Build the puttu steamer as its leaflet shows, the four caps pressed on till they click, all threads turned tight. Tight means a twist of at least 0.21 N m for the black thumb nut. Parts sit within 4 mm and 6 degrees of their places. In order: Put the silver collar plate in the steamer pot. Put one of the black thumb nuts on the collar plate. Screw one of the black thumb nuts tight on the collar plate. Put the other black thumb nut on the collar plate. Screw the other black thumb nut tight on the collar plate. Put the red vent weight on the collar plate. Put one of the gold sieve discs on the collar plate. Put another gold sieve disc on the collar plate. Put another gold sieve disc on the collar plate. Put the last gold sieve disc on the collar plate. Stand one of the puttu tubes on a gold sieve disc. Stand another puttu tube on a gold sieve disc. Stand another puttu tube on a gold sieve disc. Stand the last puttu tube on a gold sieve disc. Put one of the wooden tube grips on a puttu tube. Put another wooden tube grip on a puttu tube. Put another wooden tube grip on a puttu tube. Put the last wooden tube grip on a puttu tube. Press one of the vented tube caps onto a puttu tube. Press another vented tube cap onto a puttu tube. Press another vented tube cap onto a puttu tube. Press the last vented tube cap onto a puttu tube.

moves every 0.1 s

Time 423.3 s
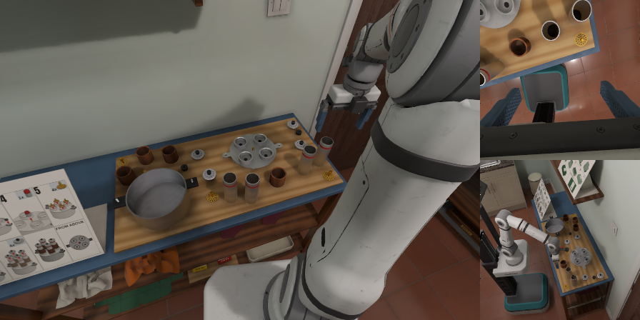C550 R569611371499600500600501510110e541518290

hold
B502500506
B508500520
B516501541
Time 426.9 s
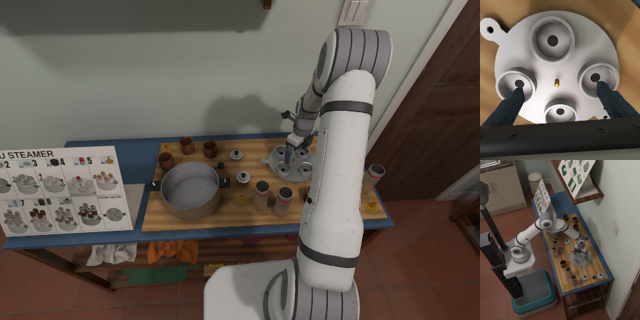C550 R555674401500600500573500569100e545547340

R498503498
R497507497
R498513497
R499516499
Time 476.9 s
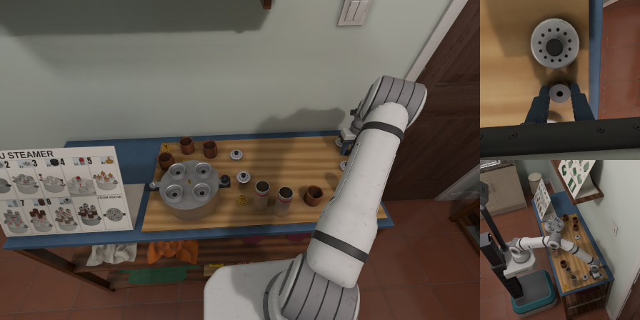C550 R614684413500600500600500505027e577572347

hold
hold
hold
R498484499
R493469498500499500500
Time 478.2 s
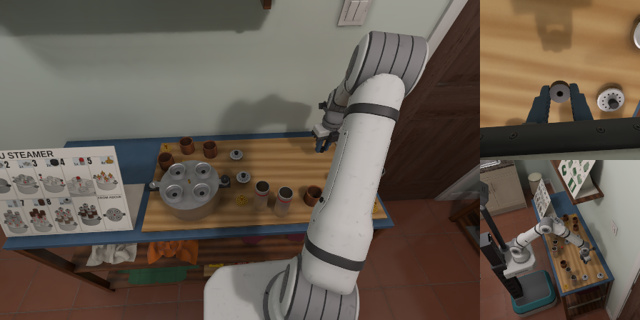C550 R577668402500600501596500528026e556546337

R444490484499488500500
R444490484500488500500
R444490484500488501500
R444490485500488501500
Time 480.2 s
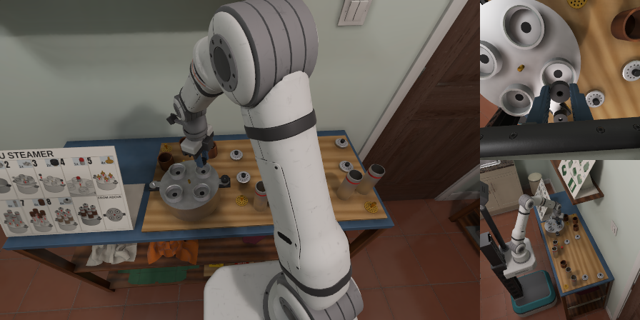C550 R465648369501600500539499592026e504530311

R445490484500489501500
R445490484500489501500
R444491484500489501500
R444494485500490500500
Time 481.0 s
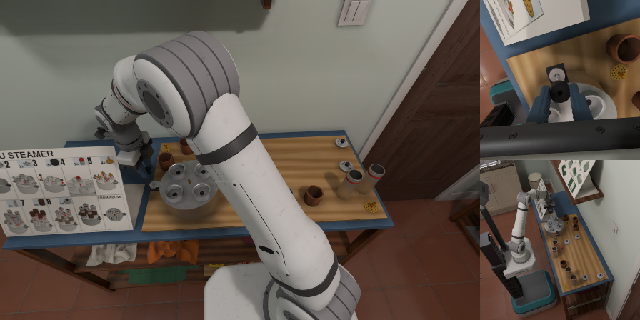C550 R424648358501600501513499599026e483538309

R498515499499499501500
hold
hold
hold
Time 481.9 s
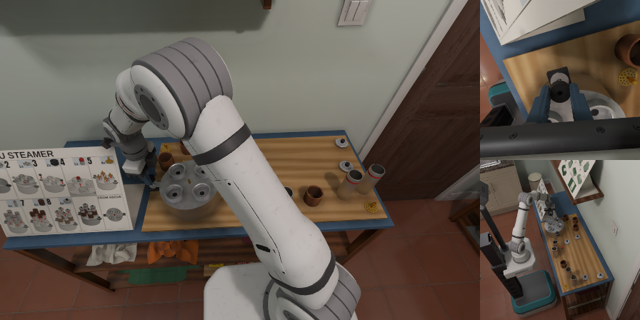C550 R425655357500600500512500599026e482540310

R500509500
R500510499
R500509499
R500506500
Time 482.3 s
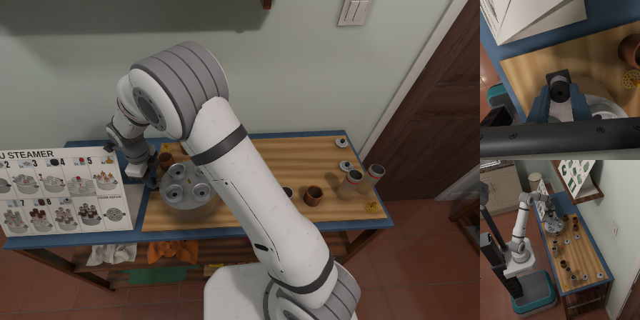C550 R425659357500600500512500599026e480542312

hold
hold
R500502500500522500500
R500502500501544500500
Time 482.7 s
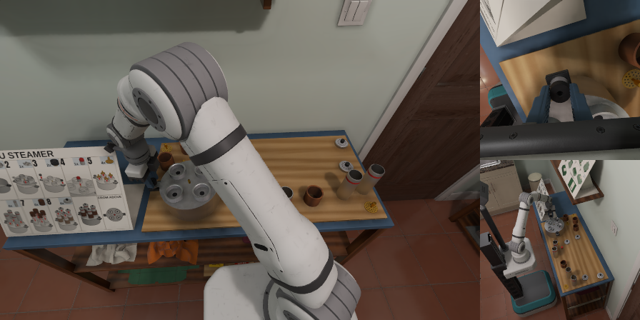C550 R425660357500600500521500598026e480542312

R500502500501556500500
R500502501501557500500
R500502501501558500500
R500502501501558500500
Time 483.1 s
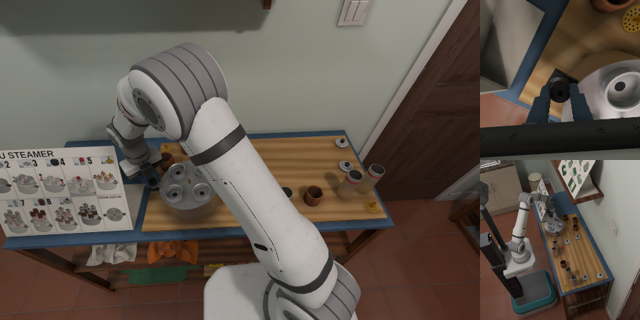C550 R425660357500600499584500555026e480542312

R501502501501557500500
R501502501501557500500
R501502501501558500500
R501502501501558500500
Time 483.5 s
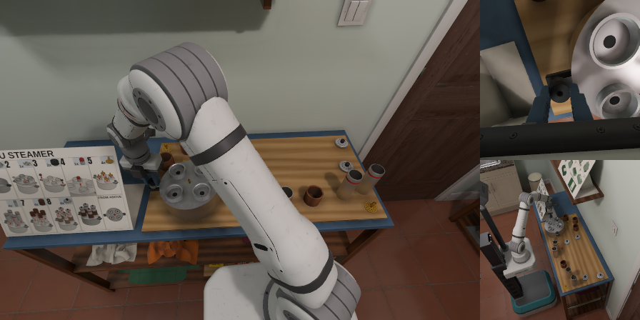C550 R425660357500600499598500479026e480542312

R501502501501557500500
R502502501501557500500
R502502501501558500500
R502502501501554499500
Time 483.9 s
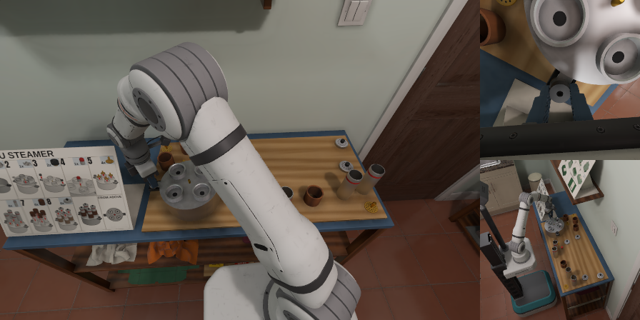C550 R425660357500600500562500422026e480542312

R502502501501536499500
hold
hold
hold
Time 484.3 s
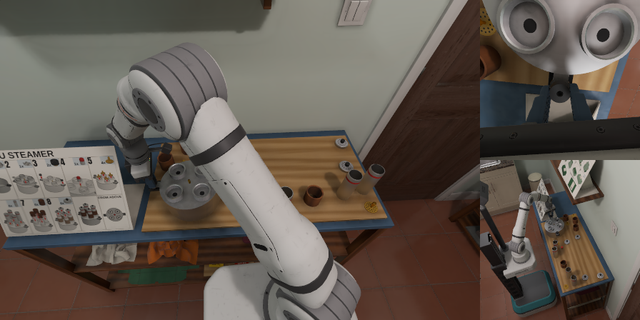C550 R425660357500600500526500403026e480542312

R502502500500501500510
hold
hold
hold
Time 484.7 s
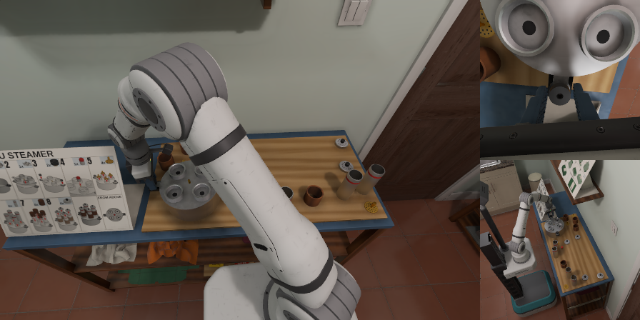C550 R425660357500600500525500403036e480542312

R500499500501487500500
R500499500500463500500
R500499500500444500500
R500500500500437500500
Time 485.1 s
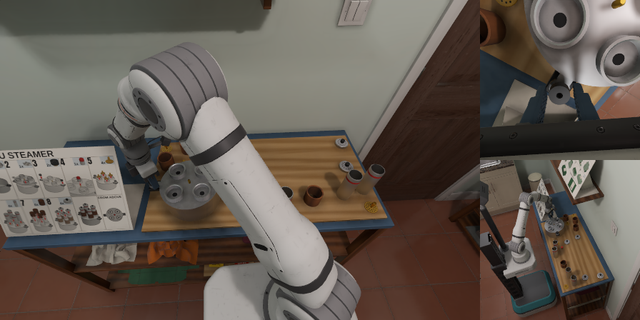C550 R425660357500600500563500422036e480542312

R500500500500437500500
R500500500500437499500
R500500501500436499500
R500500500500436499500
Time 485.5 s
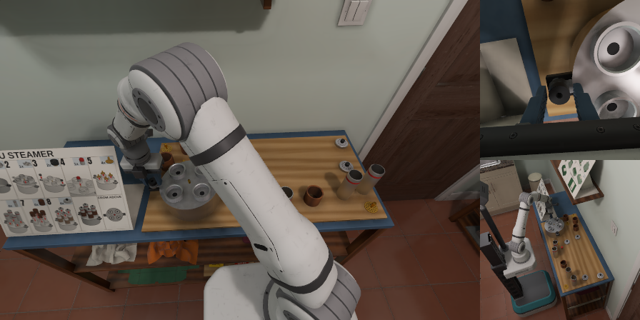C550 R425660357500600500599500511036e480542312

R500499500499436500500
R500499500499436500500
R500500500500436500500
R500500500500437499500
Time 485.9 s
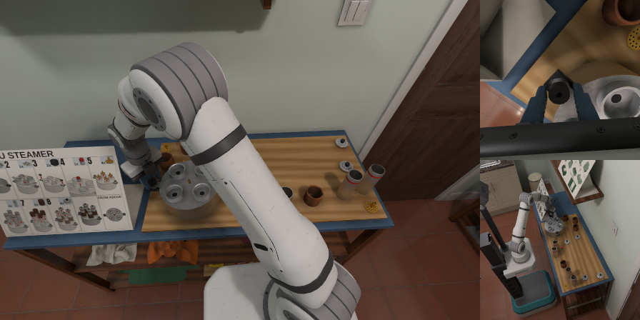C550 R425660357500600500555500584036e480542312

R500500500500437499500
R499500500500436500500
R500500500500436500500
R500500500500437500500
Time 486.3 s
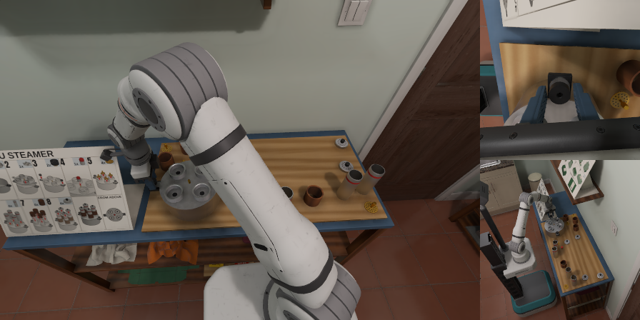C550 R425660357500600500470500595036e480542312

R500500500500437499500
R500500500500436499500
R500499500500436499500
R500499500499436500500
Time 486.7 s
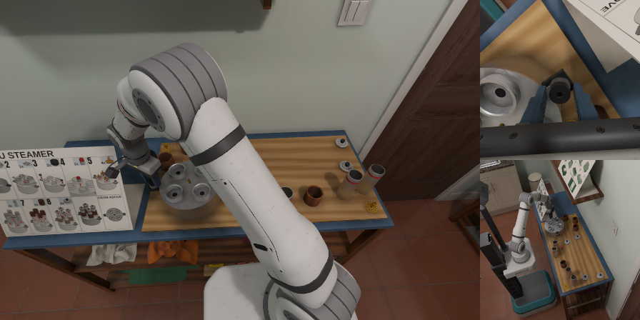C550 R425660357500600500407500537036e480542312

R500500500499443500500
R500500500500455500500
R500500499500471500478
R500500499500486500500
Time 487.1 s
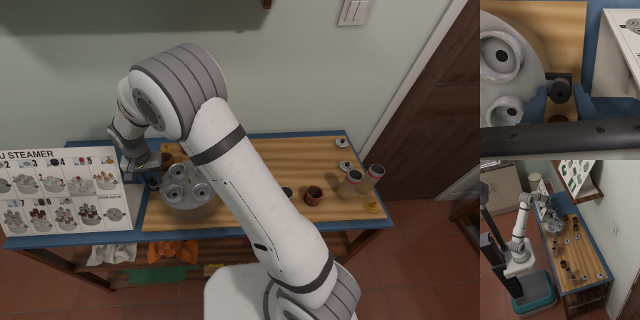C550 R425660357500600500402500482036e480542312

hold
hold
hold
hold
R500500500500513500500
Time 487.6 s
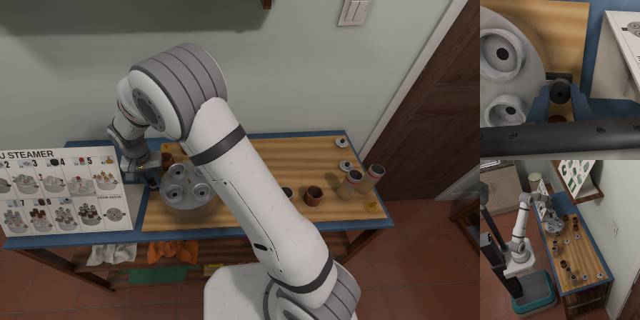C550 R425660357500600500402500481027e480542312

R500500500500535500500
R500500500500553500500
R500500500501560500500
R500500500501561500500
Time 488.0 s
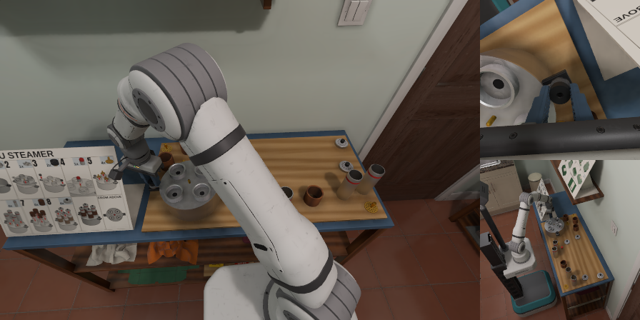C550 R425660357500600500405500532027e480542312

R500500500501561501500
R500500500501561501500
R500500500501561501500
R500500500501561501500
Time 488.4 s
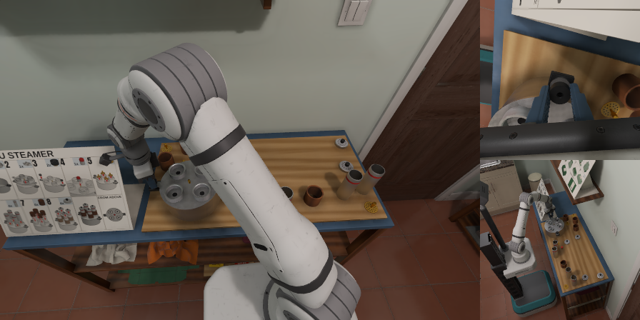C550 R425660357500600500471500596027e480542312

R500500500501561501500
R500500501501561500500
R500500501501561500500
R500500501501561500500
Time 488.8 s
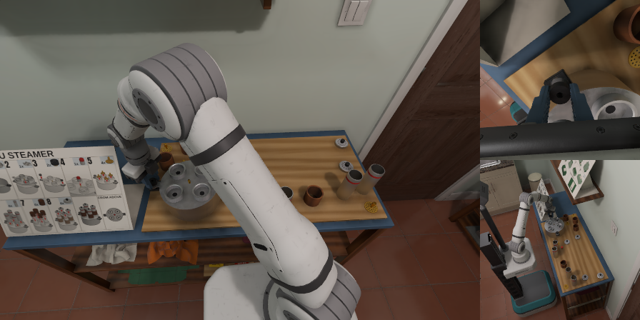C550 R425660357500600500553500585027e480543312

R500500501501561500500
R500500501501561500500
R500500501501561500500
R500500501501560500500
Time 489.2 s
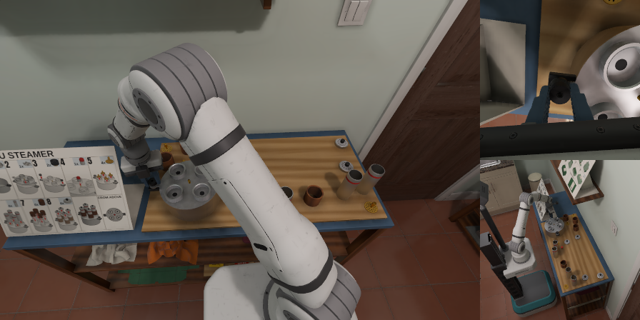C550 R425660357500600499599500517027e480543312

R500500501501560500500
R500500501501561500500
R500500501501561500500
R500500501501561500500
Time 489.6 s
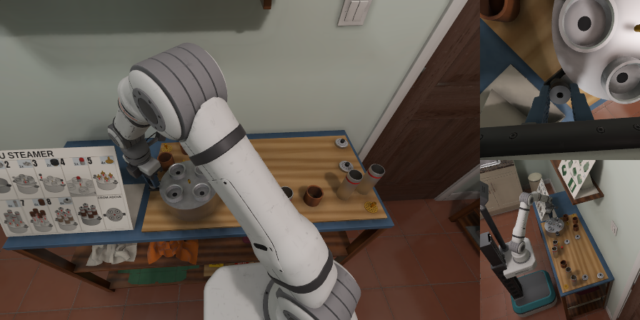C550 R425660357500600499584500446027e480543312

R500500501501561500500
R500500501501549500500
R500500501501526500500
hold
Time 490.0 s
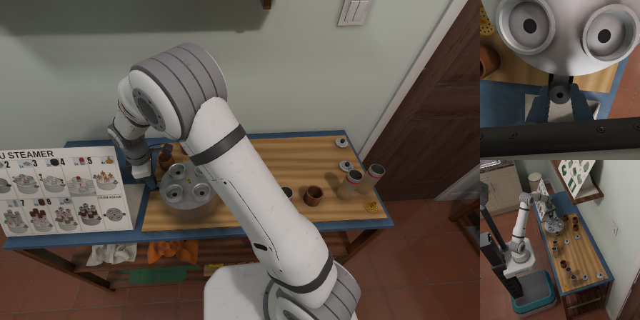C550 R425660357500600500525500403027e480542312

hold
hold
R500500501501500500510
R500500501501500500509
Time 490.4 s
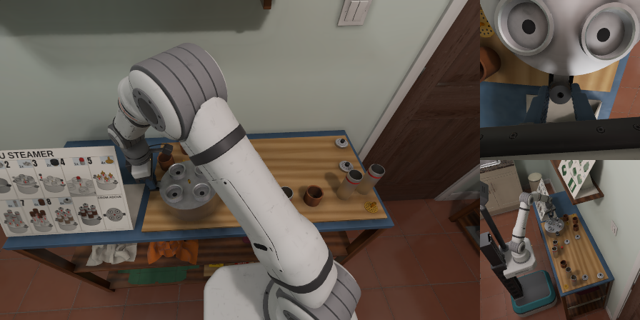C550 R425660357500600500524500403030e480543312

hold
hold
R500500499500486500500
R500500499500463499500
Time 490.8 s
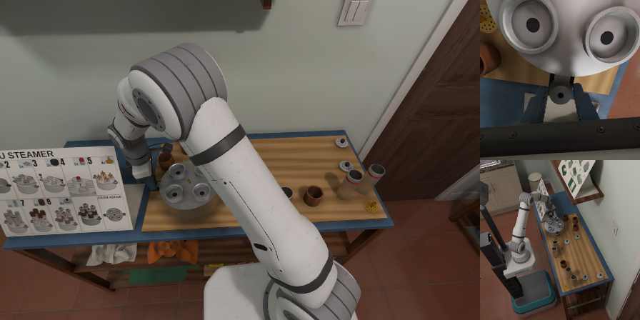C550 R425660357500600500536500407036e480542312

R500500500500444499500
R500500500500437500500
R501500500500436500500
R501499500500436500500
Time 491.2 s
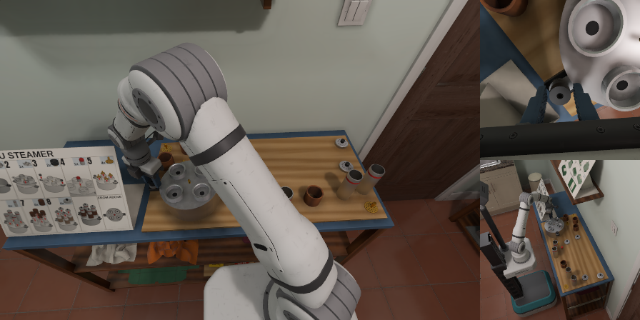C550 R425661357500600500594500467036e480542312

R500499500500436499500
R500500500500437499500
R500500500499437499500
R500500500499436499500
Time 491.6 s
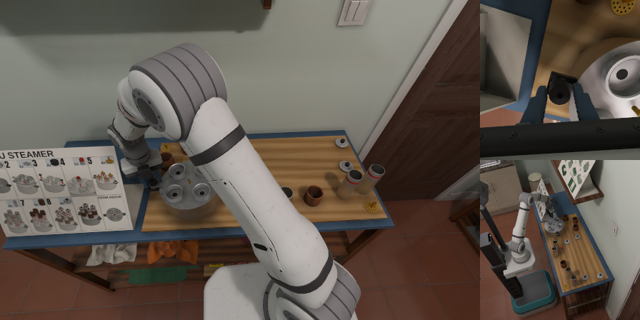C550 R425660357500600500591500542036e480542312

R500500500500436500500
R500500500500436500500
R500499500500436500500
R500499500500436499500
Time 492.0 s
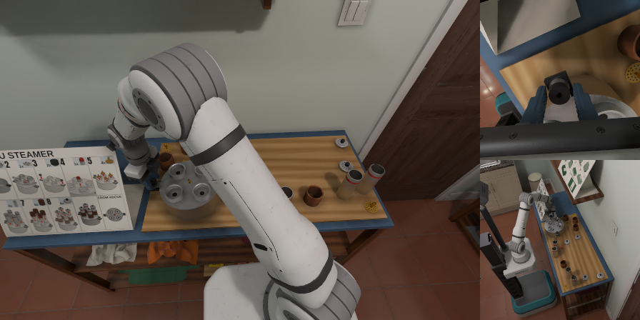C550 R425660357500600500514500599036e480542312

R500500500500437499500
R500500499500437499500
R500500500499436500500
R500500500499436500500
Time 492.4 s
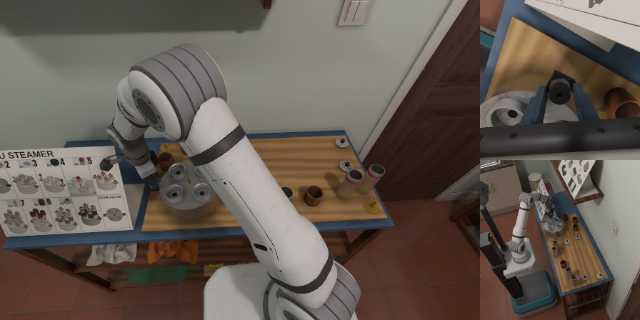C550 R425660357500600500432500573036e480543312

R500500500500436500500
R500500500500436500500
R500499500500443500500
R501500500500455500500
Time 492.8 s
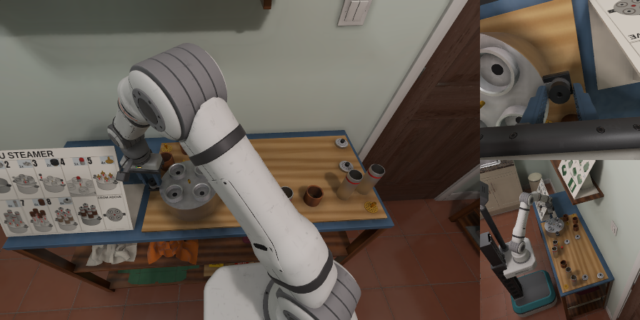C550 R425660357500600500400500500036e480543312

R501500500500471500478
R500500499500486500500
hold
R500500500
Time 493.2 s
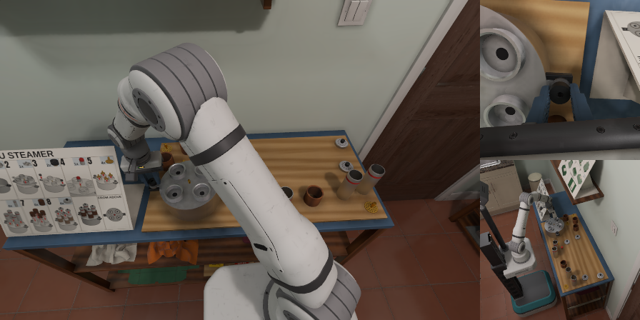C550 R425660357500600500402500481027e480542312

hold
hold
R500500500500513500500
R500500500500535500500
R500500500500553500500
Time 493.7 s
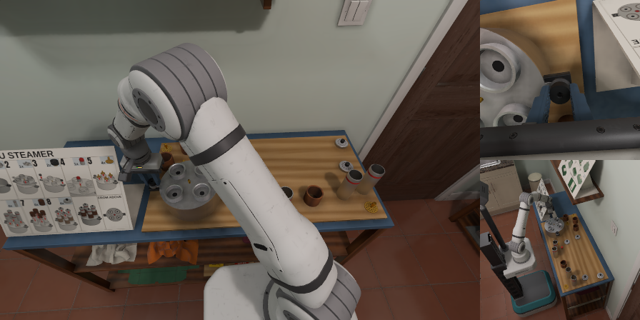C550 R425660357500600500401500511026e480543312

R500500500500560500500
R500500500501561500500
R500500500501561500500
R500500500501561500500
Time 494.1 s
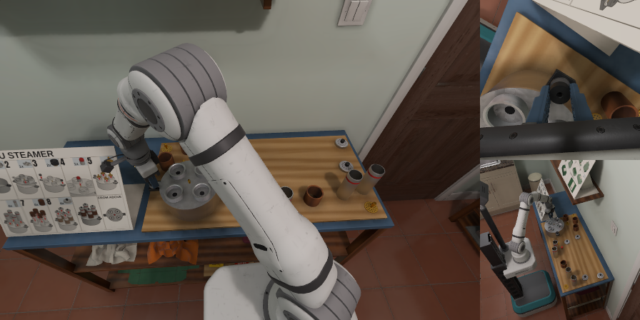C550 R425660357500600500434500575026e480543312

R500500500500561501500
R500500500501561501500
R499500500501561501500
R499500500501561500500
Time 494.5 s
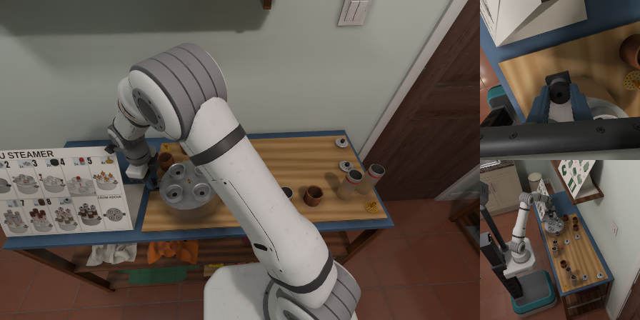C550 R425660357500600500513500599026e480543312

R499500501501561500500
R500500501501561500500
R500500501501560500500
R500500501501560500500
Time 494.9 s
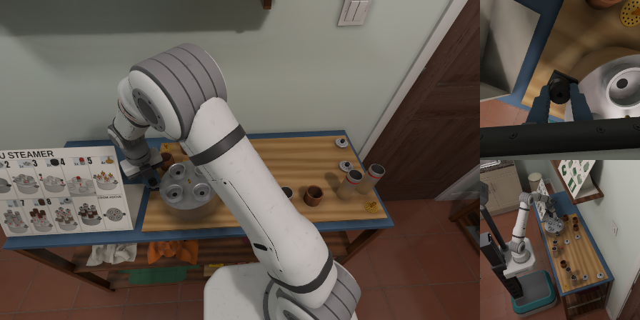C550 R425661357500600500588500547026e480543312

R500500501501561500500
R500500501501561500500
R500500501501561500500
R500500501501561500500
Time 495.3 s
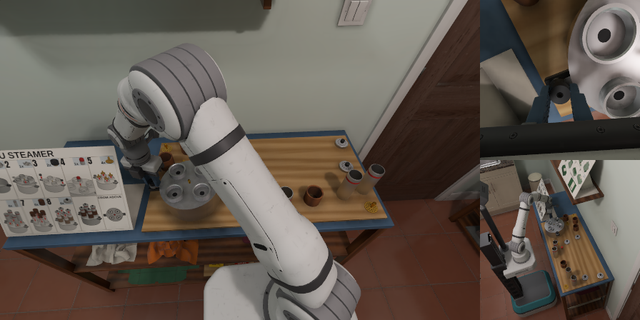C550 R425661357500600500594500465026e480543312

R500500501501561500500
R500500501501561500500
R501500501501561500500
R501500501501548500500
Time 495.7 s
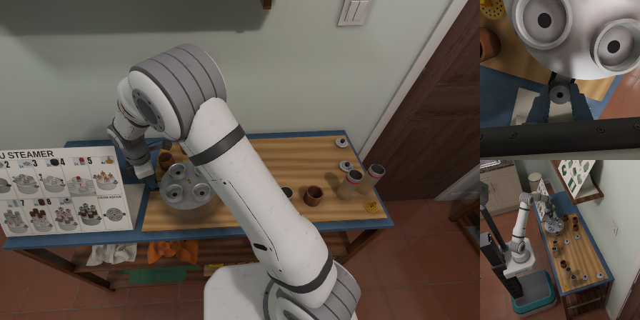C550 R425661357500600499537499407026e480543312

R501500501501526500500
hold
hold
hold
R501500501501500500510
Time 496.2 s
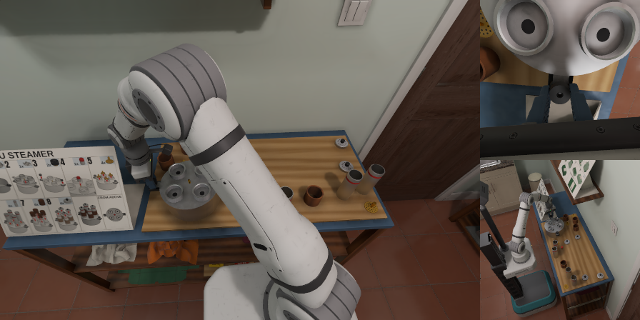C550 R425661357500600499524499403026e480543312

hold
hold
hold
R500500499500486500500
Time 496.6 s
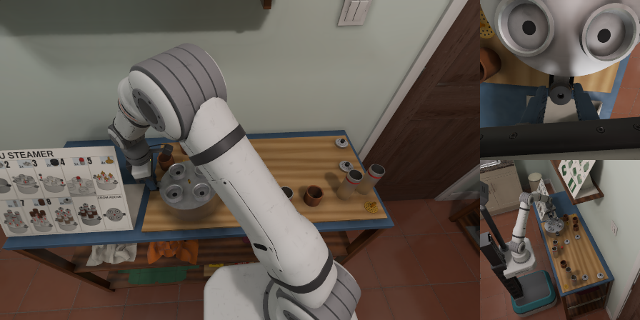C550 R425661357500600500524500403036e480543312

R500500499500462500500
R500500500500444500500
R500499500500437500500
R500499500500437500500
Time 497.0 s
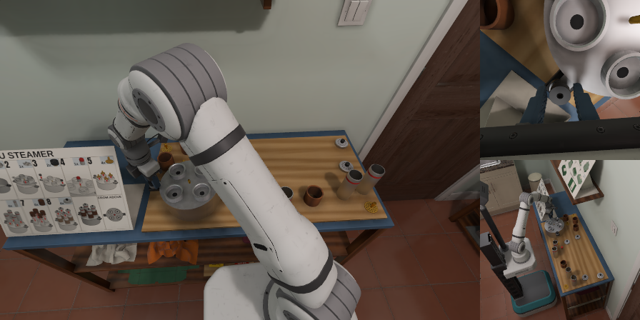C550 R425661357500600500585500447036e480543312

R500500500500436499500
R500500500500436499500
R500500500500436499500
R500500500499436500500
